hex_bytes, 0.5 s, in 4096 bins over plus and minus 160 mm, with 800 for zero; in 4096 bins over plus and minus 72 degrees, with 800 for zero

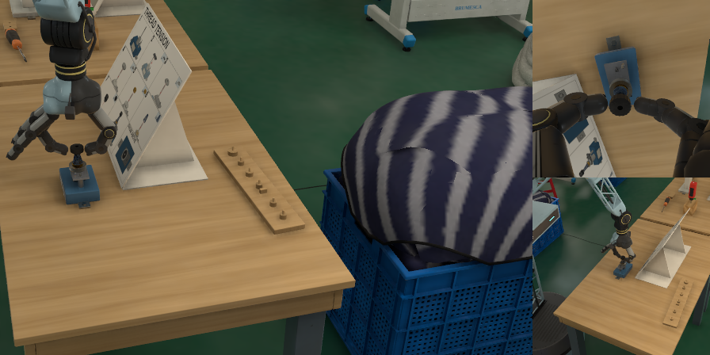R -345 860 1504, 0 100 0, -100 0 -10, 33, tips 0 -29 158, 30 124 157, 0 27 160, -30 124 157. Camera 952, 3 51 86, 100 -6 0

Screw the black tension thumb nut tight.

80B7FF7FD7FF80850BE0E8008347FF8008008008007A080E80080C801
